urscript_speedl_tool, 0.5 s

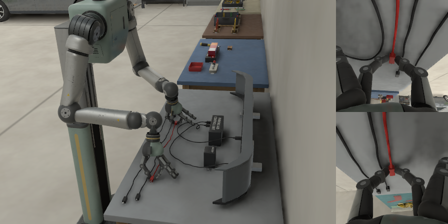R -100 875 1258, -5 94 -34, 98 -2 -22, 9, tips 0 -14 145, 23 100 132, 0 12 147, -23 100 132. L 8 876 1761, 9 94 33, -98 1 22, 10, tips 0 15 145, 23 -103 129, 0 -13 147, -23 -103 129. Base. Camera 896, -2 42 91, 100 4 0

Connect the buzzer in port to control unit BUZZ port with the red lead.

speedl(in_tool([-0.008, -0.001, -0.023, 0.00, 0.00, 0.00]), a=5) # right
rq_move(255) # right
set_thumb([0.000, 0.048, -0.038]) # right
set_index([0.000, -0.021, 0.018]) # right
set_middle([0.000, -0.059, -0.067]) # right
set_ring([0.000, -0.021, 0.018]) # right
speedl(in_tool([-0.008, -0.001, -0.025, 0.00, 0.05, 0.00]), a=5) # left
rq_move(255) # left
set_thumb([0.000, -0.059, -0.045]) # left
set_index([0.000, 0.024, 0.020]) # left
set_middle([0.000, 0.081, -0.080]) # left
set_ring([0.000, 0.024, 0.020]) # left
set_base([0.000, 0.000, 0.000])
